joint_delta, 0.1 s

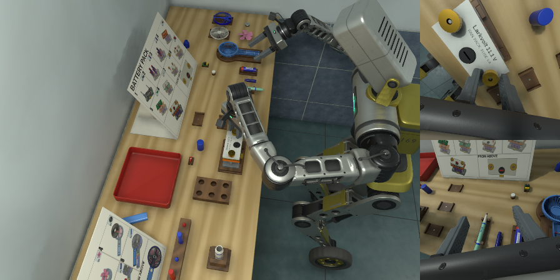R joints 10 56 13 129 -114 74 9, 458 -300 171, 76 31 -57, 38 -93 0, 72. L joints 88 19 -80 82 -93 99 108, 486 56 106, 0 0 -100, 71 -70 0, 32. Torso joints 330. Base. Camera 428 859 1224, 10 -55 -83, -99 -17 -1

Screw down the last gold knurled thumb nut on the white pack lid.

L497499504500496504781500 B500500500
